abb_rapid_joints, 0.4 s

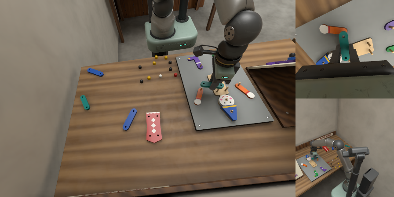R joints -7 27 7 95 -3 58 -58, 560 116 74, 0 1 -100, -96 29 0, 21. Torso joints 382. Camera 853 -127 517, -51 -3 -86, 10 99 -9
MoveAbsJ [-7.4,27.1,6.6,94.7,-3.2,58.2,-58.1], vmax, fine, tool0;
g_MoveTo 20.8;
Set_torso [381.7];

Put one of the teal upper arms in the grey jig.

MoveAbsJ [-7.5,28.0,6.6,95.5,-3.4,56.4,-58.0], vmax, fine, tool0;
g_MoveTo 0.0;
